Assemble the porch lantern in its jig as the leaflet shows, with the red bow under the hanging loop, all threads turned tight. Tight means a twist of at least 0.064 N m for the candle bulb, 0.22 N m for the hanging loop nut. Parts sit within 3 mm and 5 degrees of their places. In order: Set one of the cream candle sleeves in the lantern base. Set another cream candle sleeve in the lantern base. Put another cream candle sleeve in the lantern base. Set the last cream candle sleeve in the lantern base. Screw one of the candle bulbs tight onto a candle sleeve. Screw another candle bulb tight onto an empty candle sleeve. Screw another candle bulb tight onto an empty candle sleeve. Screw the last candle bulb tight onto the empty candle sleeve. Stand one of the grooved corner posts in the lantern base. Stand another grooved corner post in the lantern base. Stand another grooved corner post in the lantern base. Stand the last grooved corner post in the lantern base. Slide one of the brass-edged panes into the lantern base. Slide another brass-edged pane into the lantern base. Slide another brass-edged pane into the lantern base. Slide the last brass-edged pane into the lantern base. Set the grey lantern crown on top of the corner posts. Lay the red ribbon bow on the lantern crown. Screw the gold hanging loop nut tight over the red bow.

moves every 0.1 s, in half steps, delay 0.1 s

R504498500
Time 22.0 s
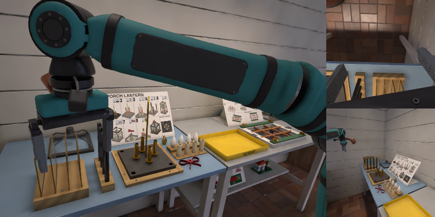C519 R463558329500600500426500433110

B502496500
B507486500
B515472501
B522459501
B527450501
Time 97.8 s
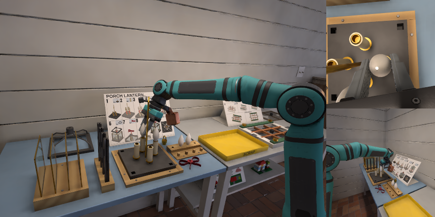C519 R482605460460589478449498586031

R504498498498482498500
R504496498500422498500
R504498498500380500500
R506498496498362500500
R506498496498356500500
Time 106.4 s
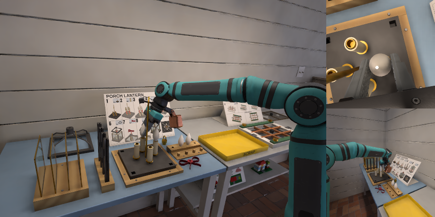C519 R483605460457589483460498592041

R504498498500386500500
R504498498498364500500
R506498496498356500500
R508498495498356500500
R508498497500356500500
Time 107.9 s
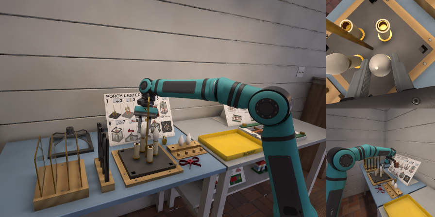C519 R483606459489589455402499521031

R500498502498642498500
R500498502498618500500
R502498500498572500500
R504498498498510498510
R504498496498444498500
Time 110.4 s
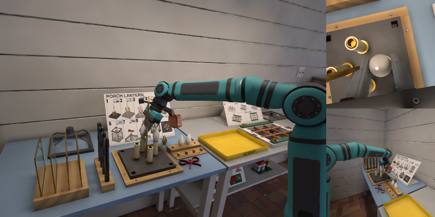C519 R482606460458589482458498591031

R504498500498502500500
hold
R504498498498488500510
R506498498500446498500
R506498498500402498500
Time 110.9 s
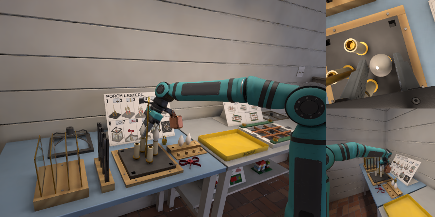C519 R483606460458589481458499591041

R504498498500370500500
R504498496498360500500
R506496496498356500500
R506496498498356500500
R506498500498356498500
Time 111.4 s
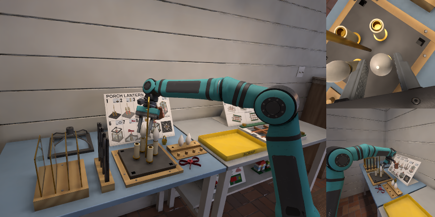C519 R484606459492589456401499517041

R506498500500368498500
R504498498500410498500
R504496498500468500486
R504496498498542500500
R502498500500598500500
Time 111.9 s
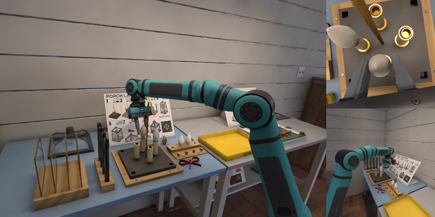C519 R484606459523589461414500449031

R500498500500634500500
R498498500500644500500
R498498500500646500495
R498498502498644498500
R500498502498642498500
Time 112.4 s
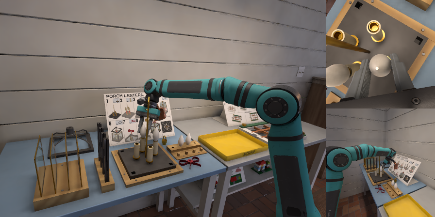C519 R483606459479589460410498543031

R500498502498632498500
R502498500498592498500
R504498500498540498510
R504498498498468498500
R506498496498412498500
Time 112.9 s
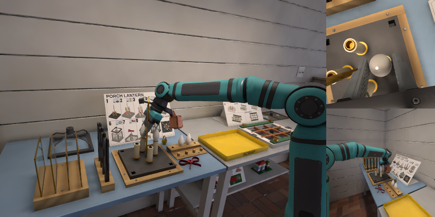C519 R483606460458589482460499591041

R504498498498374500500
R506500498498360500500
R506498496500356500500
R508496495500356500500
R506496498498356500500
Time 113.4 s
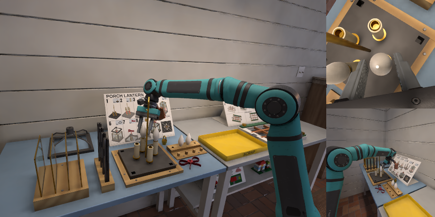C519 R484606459490589456402499521041

R506498500498362498500
R504498500498400498500
R504496500500454498486
R504496500500528500500
R502496500500590500500
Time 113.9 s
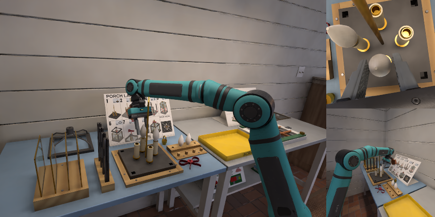C519 R484606459523589461414500448031

R500498498500630500500
R500498500500644500500
R498498500500646498495
R498498500498644498500
R498498502498642498500
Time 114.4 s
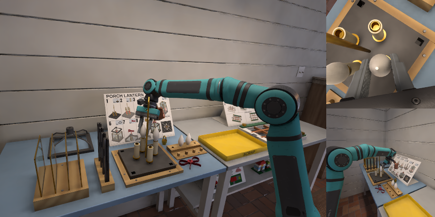C519 R483606459480589459408498540031

R500498502498636498500
R502498500498602498500
R504498500498552498510
R504498498498482498500
R506498496498422498500
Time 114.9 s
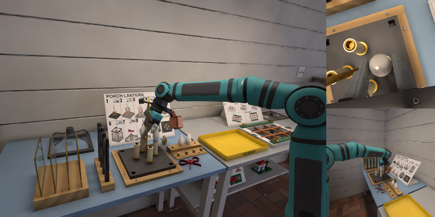C519 R483606460457589483461499592041

R504498498500380500500
R504498498498362500500
R506498496498356500500
R506498496498354500500
R506498498500356500500
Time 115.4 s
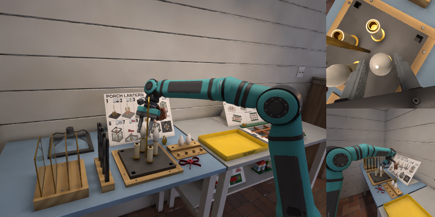C519 R483606460488589456403499525041

R506498500500358500500
R506496500498392498500
R504496500498440498486
R504496500500514498500
R502498498500578500500
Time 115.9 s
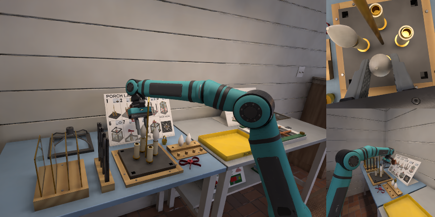C519 R484606460524589461415499447031

R500498498500624500500
R500498498500642500495
R498498500500646500500
R500498500500644498500
R500498502498642498500
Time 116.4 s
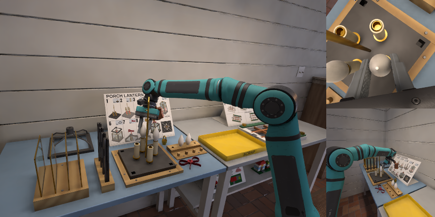C519 R483606459482589458407498536031

R500498502498640498500
R500498502498610498500
R502498500498564498510
R504498498498502498500
R504498496498450498500
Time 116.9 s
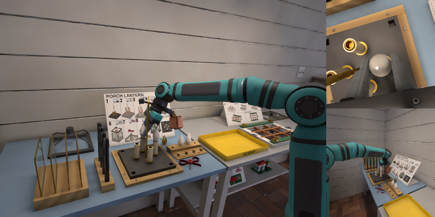C519 R482606460457589483461499592040

R504498498500416500500
R504498498498402500500
R506498498498400500500
R506498496498400500500
R504498498500422500500
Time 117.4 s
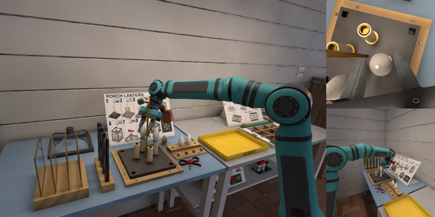C519 R483606460476589461415499552041

R502496498500454500486
R502496498500506500500
R502496498500552500500
R500498500500584500500
R500498500500598500500
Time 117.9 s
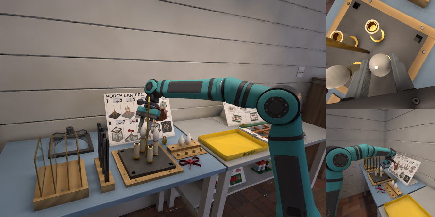C519 R483606460479589459410499543031

R500498500498602500495
R500498500498602500500
R502496500498580498500
R502496500498548498500
hold
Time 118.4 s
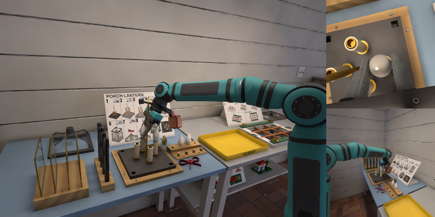C519 R482606460458589481458499591031

hold
R506496500500502500500
R506496500500502500510
R506496500500480500500
R504496498500448500500
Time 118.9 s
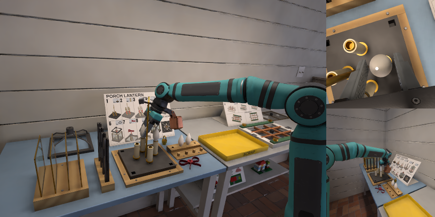C519 R483606460457589483461499592041

R502500500500418500500
R502500498500404500500
R504498498500400500500
R506496496500400500500
R506498498498422500500
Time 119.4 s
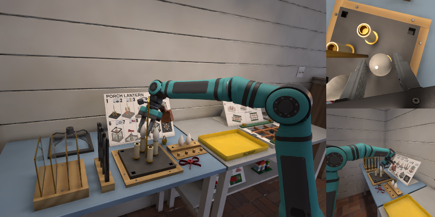C519 R483606460476589462415499552041

R504498498498454500486
R502496498500504500500
R502496498500552500500
R500496500500584500500
R500496502500600500494
